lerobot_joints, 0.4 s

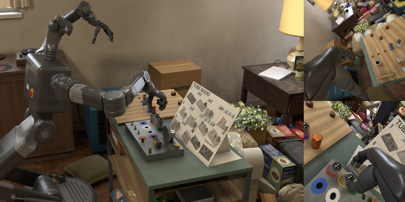R joints 106 70 -91 114 68 -65 47, 530 -305 137, -1 2 -100, 100 4 -1, 43, tips 14 16 124, 24 75 126, 5 74 125, -10 42 58, -22 41 53. L joints 139 49 -77 111 95 -103 62, 433 192 404, 0 0 -100, -100 0 0, 96, tips 15 12 123, 21 -106 124, 4 -106 125, -13 -107 122, -28 -104 102. Torso joints 160. Base. Camera -415 -1997 1006, 44 81 -39, 88 -47 1
{"right_j1.pos": 106.0, "right_j2.pos": 70.0, "right_j3.pos": -90.8, "right_j4.pos": 114.2, "right_j5.pos": 67.7, "right_j6.pos": -65.3, "right_j7.pos": 47.3, "right_grip.pos": 45, "right_thumb_x.pos": 14.5, "right_thumb_y.pos": 16.4, "right_thumb_z.pos": 124.5, "right_index_x.pos": 23.9, "right_index_y.pos": 75.1, "right_index_z.pos": 126.0, "right_middle_x.pos": 5.5, "right_middle_y.pos": 74.2, "right_middle_z.pos": 125.1, "right_ring_x.pos": -9.8, "right_ring_y.pos": 41.9, "right_ring_z.pos": 58.4, "right_little_x.pos": -22.1, "right_little_y.pos": 40.6, "right_little_z.pos": 53.1, "left_j1.pos": 138.9, "left_j2.pos": 49.2, "left_j3.pos": -76.6, "left_j4.pos": 110.6, "left_j5.pos": 95.4, "left_j6.pos": -102.8, "left_j7.pos": 62.0, "left_grip.pos": 100, "left_thumb_x.pos": 15.1, "left_thumb_y.pos": 12.0, "left_thumb_z.pos": 123.1, "left_index_x.pos": 21.1, "left_index_y.pos": -105.7, "left_index_z.pos": 124.2, "left_middle_x.pos": 4.0, "left_middle_y.pos": -106.2, "left_middle_z.pos": 125.3, "left_ring_x.pos": -12.5, "left_ring_y.pos": -106.9, "left_ring_z.pos": 121.5, "left_little_x.pos": -28.1, "left_little_y.pos": -104.4, "left_little_z.pos": 102.2, "t1.pos": 160.3, "forward.pos": 0.0, "left.pos": 0.0, "turn_left.pos": 0.0}

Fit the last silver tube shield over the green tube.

{"right_j1.pos": 107.0, "right_j2.pos": 58.1, "right_j3.pos": -91.4, "right_j4.pos": 115.5, "right_j5.pos": 66.1, "right_j6.pos": -67.0, "right_j7.pos": 52.8, "right_grip.pos": 48, "right_thumb_x.pos": 15.5, "right_thumb_y.pos": 16.4, "right_thumb_z.pos": 124.5, "right_index_x.pos": 23.9, "right_index_y.pos": 76.9, "right_index_z.pos": 125.9, "right_middle_x.pos": 6.3, "right_middle_y.pos": 77.0, "right_middle_z.pos": 125.1, "right_ring_x.pos": -9.8, "right_ring_y.pos": 40.7, "right_ring_z.pos": 63.6, "right_little_x.pos": -21.9, "right_little_y.pos": 40.4, "right_little_z.pos": 57.4, "left_j1.pos": 138.9, "left_j2.pos": 49.2, "left_j3.pos": -76.5, "left_j4.pos": 110.6, "left_j5.pos": 95.4, "left_j6.pos": -102.8, "left_j7.pos": 62.0, "left_grip.pos": 100, "left_thumb_x.pos": 15.1, "left_thumb_y.pos": 12.0, "left_thumb_z.pos": 123.1, "left_index_x.pos": 21.1, "left_index_y.pos": -105.7, "left_index_z.pos": 124.2, "left_middle_x.pos": 4.0, "left_middle_y.pos": -106.2, "left_middle_z.pos": 125.3, "left_ring_x.pos": -12.5, "left_ring_y.pos": -106.9, "left_ring_z.pos": 121.5, "left_little_x.pos": -28.1, "left_little_y.pos": -104.4, "left_little_z.pos": 102.2, "t1.pos": 160.1, "forward.pos": -0.1, "left.pos": 0.0, "turn_left.pos": 0.0}
